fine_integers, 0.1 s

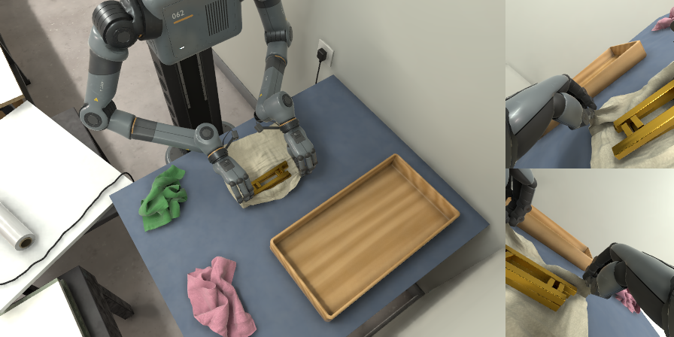R 517 -105 852, 56 3 -83, 83 1 56, 0, tips 17 50 118, 24 56 124, 6 54 123, -13 52 121. L 537 91 851, 38 -2 -92, -92 3 -38, 0, tips 17 -48 120, 24 -58 125, 6 -57 124, -13 -52 121. Base. Camera 984 -365 1938, -43 26 -87, 54 84 -1
51666,-10522,85233,18709,19082,6038,0,1677,4983,11840,2428,5554,12372,560,5436,12320,-1299,5183,12111,53668,9102,85067,-19798,20413,-4178,0,1657,-4841,11970,2449,-5808,12465,560,-5705,12404,-1299,-5185,12117,0,0,0

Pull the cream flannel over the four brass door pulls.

51383,-10467,85336,18615,18975,6208,0,2085,6629,10953,2328,3954,11651,560,4879,12073,-1310,5205,12114,52683,9022,85206,-19336,19933,-4946,0,2202,-7221,10526,2251,-3629,11458,560,-4740,11964,-1308,-5178,12118,-5,0,0
